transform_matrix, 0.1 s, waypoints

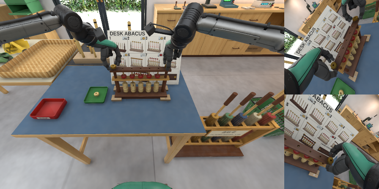R 600 -113 194, 0 0 -100, 100 -8 0, 35, tips 15 22 125, 24 72 125, 7 72 126, -10 41 66, -21 39 60. L 597 135 194, -1 1 -100, -81 58 1, 35, tips 15 -22 124, 23 -72 126, 7 -72 125, -10 -40 66, -22 -40 59. Base. Camera 159 0 474, 67 0 -74, 0 -100 0
right matrix: 0.078 0.997 -0.004 0.600 0.997 -0.078 0.002 -0.113 0.002 -0.004 -1.000 0.194; gripper: 0.035; thumb: 0.015 0.022 0.125; index: 0.024 0.072 0.125; middle: 0.007 0.072 0.126; ring: -0.010 0.041 0.066; little: -0.021 0.039 0.060
left matrix: -0.581 -0.814 -0.010 0.597 -0.814 0.581 0.008 0.135 -0.001 0.013 -1.000 0.194; gripper: 0.035; thumb: 0.015 -0.022 0.124; index: 0.023 -0.072 0.126; middle: 0.007 -0.072 0.125; ring: -0.010 -0.040 0.066; little: -0.022 -0.040 0.059
base: 0.000 0.000 0.000

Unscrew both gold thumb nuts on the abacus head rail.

right matrix: 0.499 0.866 -0.005 0.600 0.866 -0.499 -0.005 -0.113 -0.007 -0.002 -1.000 0.194; gripper: 0.036; index: 0.024 0.072 0.126; ring: -0.010 0.041 0.065; little: -0.021 0.039 0.059
left matrix: -0.875 -0.485 -0.008 0.597 -0.485 0.875 0.003 0.136 0.005 0.007 -1.000 0.193; index: 0.023 -0.071 0.126; ring: -0.010 -0.041 0.065; little: -0.021 -0.040 0.059
base: 0.000 0.000 0.001
